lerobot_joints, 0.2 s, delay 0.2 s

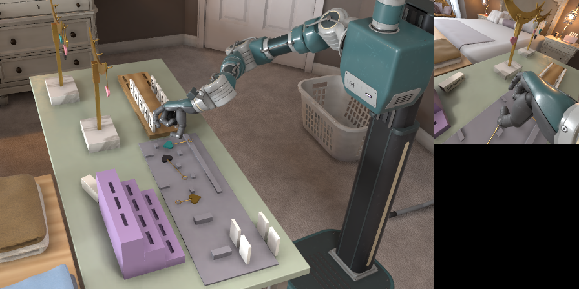R joints 44 48 -53 111 11 -95 120, 595 -244 896, 47 10 -88, 38 -92 10, 26, tips 16 19 106, 16 76 107, 7 44 74, -10 40 66, -21 39 60. Torso joints 676. Base. Camera 1089 936 1786, -40 -70 -59, -88 47 5
{"j1.pos": 43.7, "j2.pos": 47.6, "j3.pos": -53.3, "j4.pos": 110.6, "j5.pos": 11.2, "j6.pos": -95.0, "j7.pos": 119.8, "grip.pos": 27, "thumb_x.pos": 15.8, "thumb_y.pos": 18.6, "thumb_z.pos": 106.4, "index_x.pos": 16.2, "index_y.pos": 75.5, "index_z.pos": 107.3, "middle_x.pos": 6.6, "middle_y.pos": 43.9, "middle_z.pos": 74.0, "ring_x.pos": -9.8, "ring_y.pos": 40.4, "ring_z.pos": 66.2, "little_x.pos": -20.9, "little_y.pos": 39.0, "little_z.pos": 59.5, "t1.pos": 675.7, "forward.pos": 0.0, "left.pos": 0.0, "turn_left.pos": 0.0}

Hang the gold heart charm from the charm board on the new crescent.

{"j1.pos": 51.6, "j2.pos": 30.1, "j3.pos": -62.6, "j4.pos": 100.2, "j5.pos": 16.1, "j6.pos": -106.8, "j7.pos": 109.5, "grip.pos": 27, "thumb_x.pos": 15.8, "thumb_y.pos": 18.5, "thumb_z.pos": 106.4, "index_x.pos": 16.2, "index_y.pos": 75.6, "index_z.pos": 107.3, "middle_x.pos": 6.6, "middle_y.pos": 43.9, "middle_z.pos": 74.1, "ring_x.pos": -9.8, "ring_y.pos": 40.6, "ring_z.pos": 66.2, "little_x.pos": -20.6, "little_y.pos": 38.9, "little_z.pos": 59.5, "t1.pos": 677.3, "forward.pos": 0.2, "left.pos": -0.2, "turn_left.pos": 0.0}
